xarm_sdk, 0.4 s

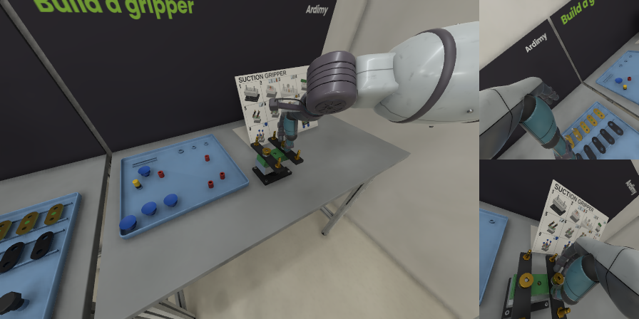R 621 -284 129, 4 -3 -100, 95 -31 4, 30, tips 20 33 153, 34 82 154, 8 83 155. L 505 547 357, 0 0 -100, -100 0 0, 119, tips 21 14 152, 30 -130 154, 6 -130 154. Base. Head -15 42. Camera 238 -22 441, 72 -19 -67, -26 -97 0
right.set_servo_cartesian([620.7, -284.3, 129.3, 177.5, 0.8, 72.2])
right.set_gripper_position(211)
right.move_thumb(20.2, 32.6, 153.1)
right.move_index(34.2, 82.5, 154.1)
right.move_middle(8.4, 82.7, 154.6)
left.set_servo_cartesian([505.0, 547.0, 357.1, -179.8, -0.1, -90.0])
left.set_gripper_position(850)
left.move_thumb(21.4, 13.5, 151.9)
left.move_index(29.9, -129.6, 153.6)
left.move_middle(5.7, -130.1, 154.5)
base.move(0.0, 0.0, 0.0)
head.move(-14.9, 41.7)

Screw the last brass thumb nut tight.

right.set_servo_cartesian([620.5, -286.3, 129.6, 177.2, -0.1, 109.6])
right.set_gripper_position(214)
right.move_thumb(20.7, 32.8, 153.1)
right.move_index(33.3, 83.3, 154.1)
right.move_middle(9.4, 83.7, 154.6)
left.set_servo_cartesian([505.5, 547.2, 356.9, -180.0, 0.0, -90.0])
base.move(0.0, 0.2, 0.0)
head.move(-14.8, 41.7)
